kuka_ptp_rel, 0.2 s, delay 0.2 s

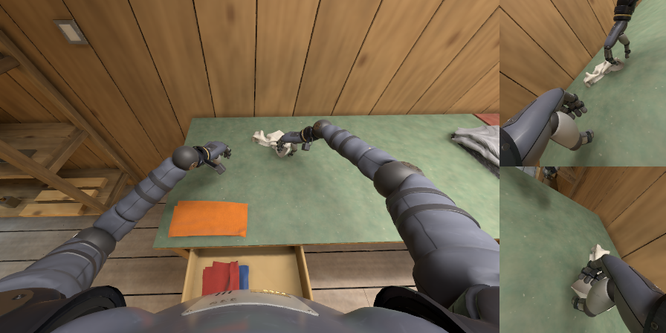R joints 63 26 -73 45 104 -47 -56, 687 -173 849, 4 6 -100, 55 83 7, 34, tips 15 22 124, 21 71 126, 4 71 125, -12 72 122, -28 74 109. L joints 29 32 -40 108 28 -59 21, 570 107 923, 22 -11 -97, -87 43 -24, 34, tips 15 -22 124, 21 -71 125, 4 -71 126, -13 -72 122, -28 -74 109. Torso joints 749. Base. Head 0 52. Camera 126 0 1453, 62 0 -79, 0 -100 0

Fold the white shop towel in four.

R: PTP_REL {A1 -0.28, A2 -1.65, A3 0.44, A4 -2.99, A5 0.17, A6 -0.27, A7 -1.91}
R: GRIP(33.9)
L: PTP_REL {A1 -0.01, A2 0.04, A3 0.02, A4 -0.03, A5 0.07, A6 0.07, A7 -0.03}
L: GRIP(34.3)
